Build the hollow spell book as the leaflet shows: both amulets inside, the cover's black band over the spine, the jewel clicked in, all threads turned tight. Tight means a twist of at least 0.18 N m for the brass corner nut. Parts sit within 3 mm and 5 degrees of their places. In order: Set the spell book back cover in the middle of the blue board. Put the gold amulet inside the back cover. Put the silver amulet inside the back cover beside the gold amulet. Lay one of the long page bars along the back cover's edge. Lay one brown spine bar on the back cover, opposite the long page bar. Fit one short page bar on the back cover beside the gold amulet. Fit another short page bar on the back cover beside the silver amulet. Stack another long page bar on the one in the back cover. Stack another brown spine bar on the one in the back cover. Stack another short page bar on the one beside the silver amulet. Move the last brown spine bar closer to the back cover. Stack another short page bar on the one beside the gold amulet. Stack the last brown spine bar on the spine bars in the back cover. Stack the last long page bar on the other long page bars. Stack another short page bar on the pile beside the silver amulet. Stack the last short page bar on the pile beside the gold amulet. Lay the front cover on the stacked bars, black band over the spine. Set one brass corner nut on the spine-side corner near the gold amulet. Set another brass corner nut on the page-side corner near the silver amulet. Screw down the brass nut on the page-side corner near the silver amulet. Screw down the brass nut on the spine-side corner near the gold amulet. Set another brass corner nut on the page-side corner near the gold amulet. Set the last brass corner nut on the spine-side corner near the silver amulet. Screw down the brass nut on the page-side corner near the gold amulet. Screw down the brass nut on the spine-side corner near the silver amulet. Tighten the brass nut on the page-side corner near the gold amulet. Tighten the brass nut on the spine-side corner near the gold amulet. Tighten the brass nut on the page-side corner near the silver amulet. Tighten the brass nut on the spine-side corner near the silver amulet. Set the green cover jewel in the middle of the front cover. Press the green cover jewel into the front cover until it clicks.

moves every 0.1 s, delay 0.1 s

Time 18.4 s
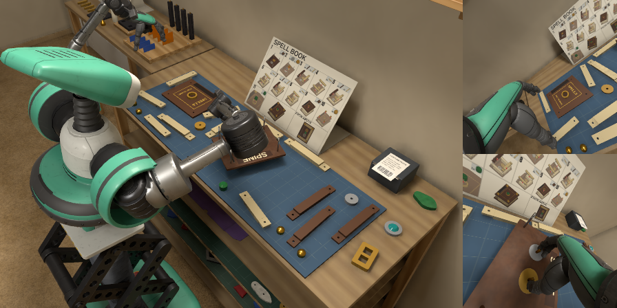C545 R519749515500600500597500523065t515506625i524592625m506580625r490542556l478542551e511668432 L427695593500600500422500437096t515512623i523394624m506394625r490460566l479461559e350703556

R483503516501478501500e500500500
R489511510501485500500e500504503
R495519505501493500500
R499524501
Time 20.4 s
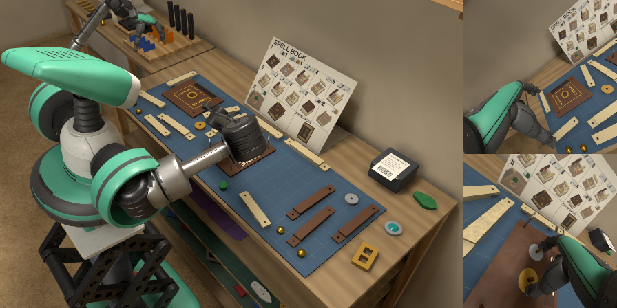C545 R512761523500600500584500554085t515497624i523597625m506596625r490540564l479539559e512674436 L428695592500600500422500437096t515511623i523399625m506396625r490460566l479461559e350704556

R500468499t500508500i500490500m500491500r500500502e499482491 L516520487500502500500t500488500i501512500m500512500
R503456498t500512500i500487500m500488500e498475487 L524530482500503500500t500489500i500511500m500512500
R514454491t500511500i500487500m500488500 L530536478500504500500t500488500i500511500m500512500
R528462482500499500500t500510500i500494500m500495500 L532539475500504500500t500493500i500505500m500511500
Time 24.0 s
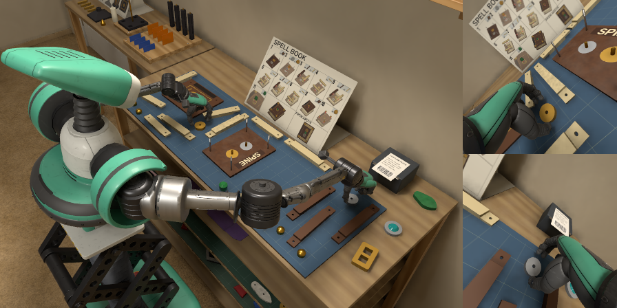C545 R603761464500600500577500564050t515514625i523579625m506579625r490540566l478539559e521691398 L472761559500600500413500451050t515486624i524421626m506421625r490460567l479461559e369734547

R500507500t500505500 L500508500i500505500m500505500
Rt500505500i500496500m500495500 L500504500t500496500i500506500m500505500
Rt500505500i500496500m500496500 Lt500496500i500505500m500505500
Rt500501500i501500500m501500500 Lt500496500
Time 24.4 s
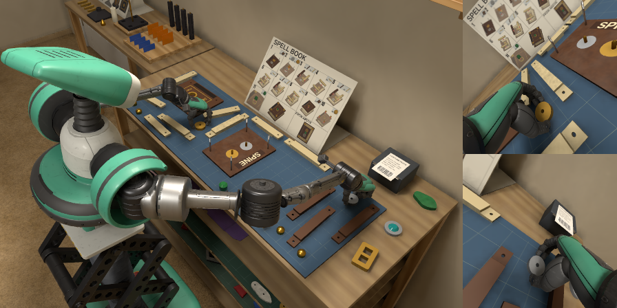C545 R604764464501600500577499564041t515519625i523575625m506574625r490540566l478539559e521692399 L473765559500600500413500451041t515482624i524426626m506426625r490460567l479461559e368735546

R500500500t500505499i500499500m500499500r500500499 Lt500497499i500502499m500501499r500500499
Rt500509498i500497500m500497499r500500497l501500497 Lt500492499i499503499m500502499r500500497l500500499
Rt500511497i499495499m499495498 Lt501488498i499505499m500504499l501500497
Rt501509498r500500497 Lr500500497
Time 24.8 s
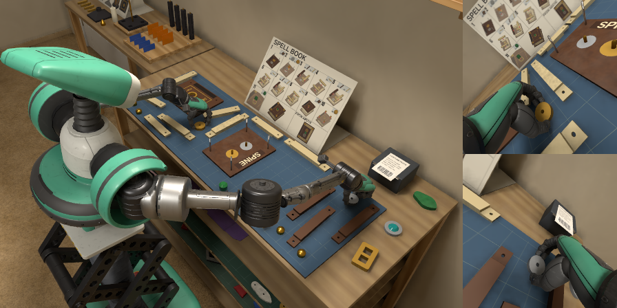C545 R604764464501600500577499563037t515521624i524574625m506573625r490540565l479539559e521693399 L472765559500600500413500451038t515481624i524428625m506428625r490460565l479461559e368735546

Rt501510498i499493499m500493498r500500497l501500498 Lt501488498i500507499m500506499r500500497l501499497
Rm500493499l501500498 Lm500506498r500500497
Rr500500497l500500498 Lr500500497l500500498
Ri500495499r500500497l500500498 L499498500r500500497l500500498
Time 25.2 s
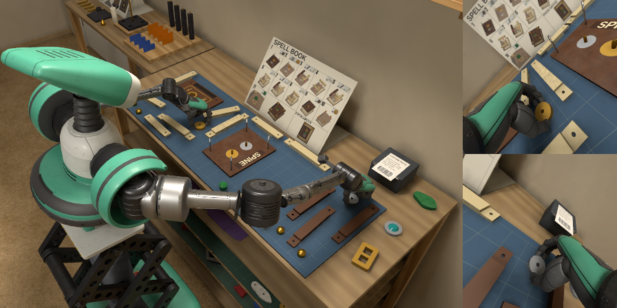C545 R604765464501600500577499563036t515522624i523572625m506572625r490540561l479539555e521693399 L472765559500600500413500451036t515480624i524428625m506428625r490460562l479460555e368735546

L500493500
Rt500511498r500501497l500501498 L500484500r500499497l500499498
L500470500
L501458498
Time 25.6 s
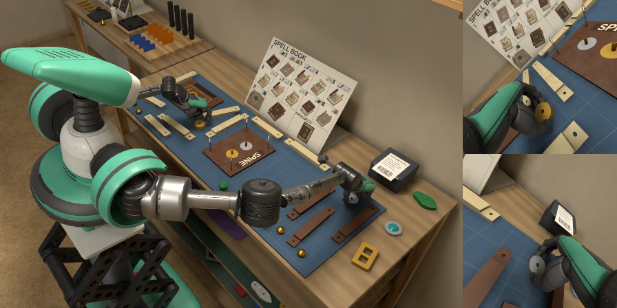C545 R604765464501600500577499563036t515522624i524572625m506572625r490540558l479540553e521693399 L472762559500600501413500451036t515480624i524429625m506428625r490460559l479460553e368735547

Rr499501499l500501499 L508453490r500499499l500499498
L516457480
L525473468499502500500
Rr500502499l500501499 L533489459499503500500r499499499
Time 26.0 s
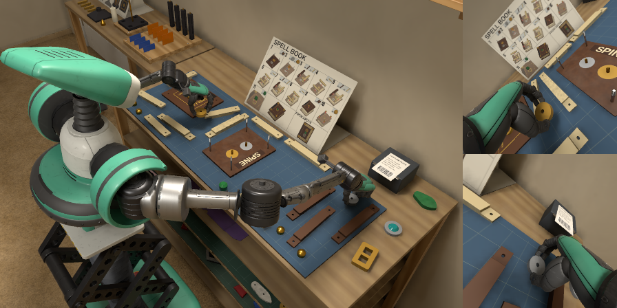C545 R604764464501600500577499563036t515522624i524572625m506572625r490541557l478541552e521693399 L476744555500600501413500451036t515480624i524429625m506428625r490459557l478458551e377732550

L536497455500503500500
L537499453500503500500
L536500453500503500500
L535501455
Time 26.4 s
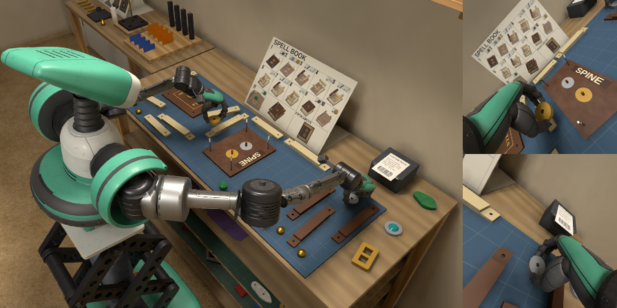C545 R604764464501600500577499563036t515522624i524572625m506572625r490543556l478542551e521693399 L490741537500600500411500455036t515480624i524429625m506428625r490458556l478458551e396733546

L530510461500502500500
L523520469500502500500
L513528483e503507492
L504531495
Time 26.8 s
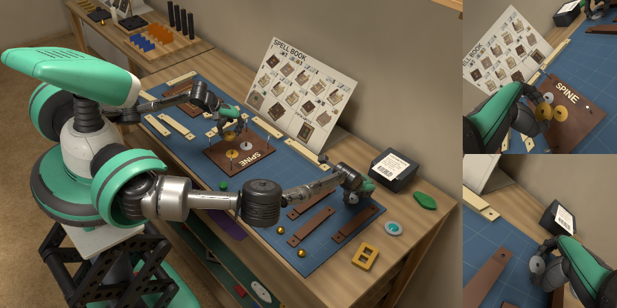C545 R604765464501600500577499563036t515522624i524572625m506572625r490543556l478542551e521692399 L503746520499600500409499458036t515480624i524429625m506428625r490458556l478458551e410735538

L499525501
L499515500
L500506500
hold
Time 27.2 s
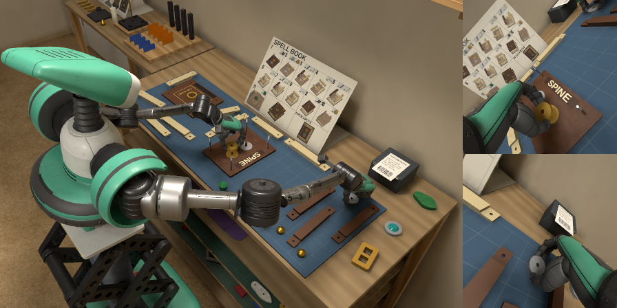C545 R604764464501600500577499564036t515522624i524572625m506572625r490543556l478542551e521693399 L504756518499600500409499458036t515480624i524429625m506428625r490458556l478458551e407738537

Lt502488498r500499500
hold
hold
hold
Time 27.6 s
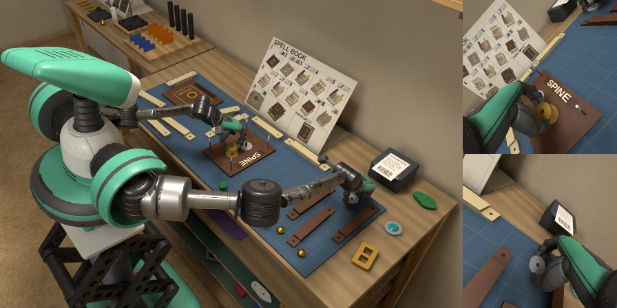C545 R604764464501600500577499563036t515522624i524572625m506572625r490543556l478542551e521693399 L504756518499600500409499458036t516480624i524429625m506429625r490457556l478458551e407738537

hold
L500500500
L500501500
L500501500
L500502501500501500500
L500503501
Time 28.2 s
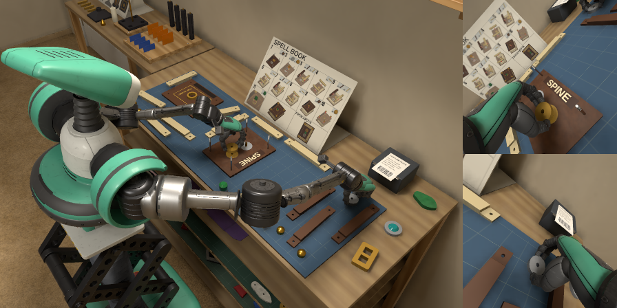C545 R604765464501600500577499563036t515522624i524572625m506572625r490543556l478542551e521693399 L504757518499600500409499458036t516480624i524429625m506429625r490457556l478458551e407738537

L500504501
L500503501
L499501501
L499500500
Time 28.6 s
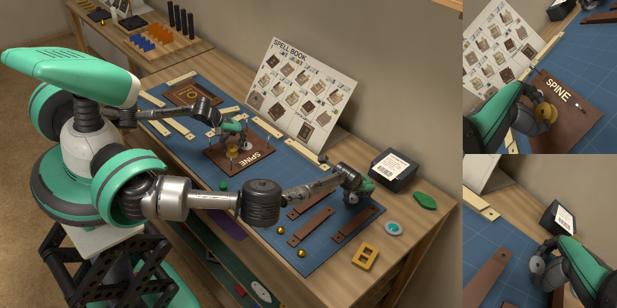C545 R604765464501600500577499563036t515522624i524572625m506572625r490543556l478542551e521693399 L504758519499600500409499459036t516480624i524429625m506429625r490457556l478458551e406738537

L500500499
hold
L501501499
hold
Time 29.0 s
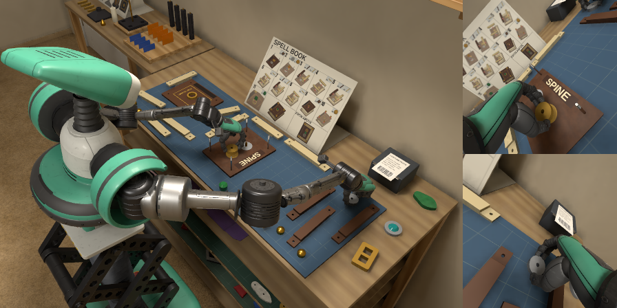C545 R604764464501600500577499563036t515522624i524572625m506572625r490543556l478542551e521693399 L504758519499600500409499459036t516480624i524429625m506429625r490457556l478458551e406738537

hold
L500500501
hold
L499502501
L499502500
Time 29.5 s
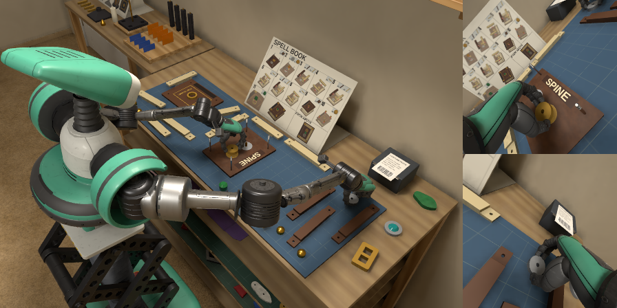C545 R604764464501600500577499563036t515522624i524572625m506572625r490543556l478542551e521693399 L505759519499600500409499459036t516480624i524429625m506429625r490457556l478458551e406738537

hold
L500500499
hold
hold
hold
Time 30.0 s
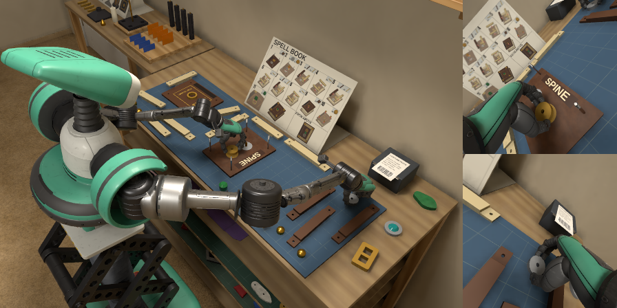C545 R604764464501600500577499563036t515522624i524572625m506572625r490543556l478542551e521693399 L504760519499600500409499459036t516480624i524429625m506429625r490457556l478458551e406739537

L500503500
L500507500t500491498i499505499m500503499
L500508500t500497500i500502500m500501500
L500507500t500501500i500499500m500499500
L499504500t500501500i500499500m500499500
